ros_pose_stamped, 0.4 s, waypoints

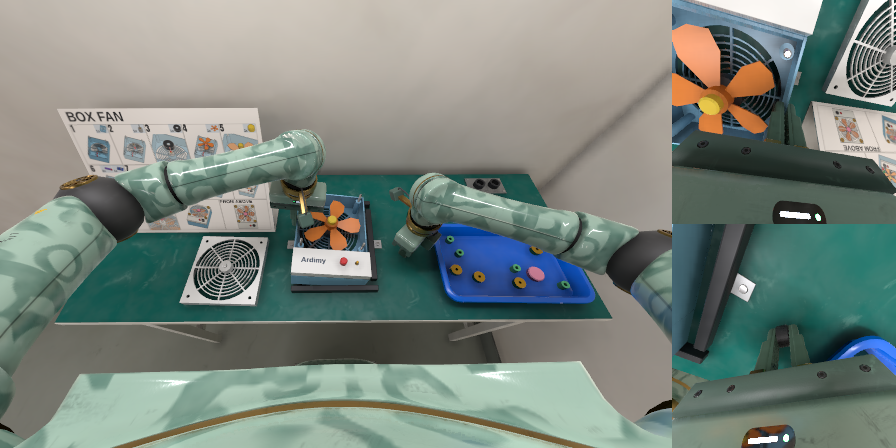R 414 -185 18, 0 0 -100, 70 -72 0, 15. L 470 85 76, 1 15 -99, 2 99 15, 3. Base. Camera 153 -1 564, 53 -1 -85, -2 -100 0
right_pose: {position: {x: 0.4141, y: -0.1845, z: 0.0182}, orientation: {x: -0.927, y: -0.375, z: -0.002, w: 0.001}}
right_gripper: {position: 0.0152}
left_pose: {position: {x: 0.4697, y: 0.0850, z: 0.0763}, orientation: {x: 0.011, y: 0.997, z: 0.077, w: 0.003}}
left_gripper: {position: 0.0026}
base: {forward: 0.0000, left: 0.0000, turn_left: 0.000}

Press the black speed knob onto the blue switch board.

right_pose: {position: {x: 0.4146, y: -0.1849, z: 0.0173}, orientation: {x: -0.926, y: -0.379, z: -0.003, w: 0.000}}
right_gripper: {position: 0.0000}
left_pose: {position: {x: 0.4701, y: 0.0703, z: 0.0757}, orientation: {x: 0.011, y: 0.997, z: 0.073, w: 0.003}}
left_gripper: {position: 0.0004}
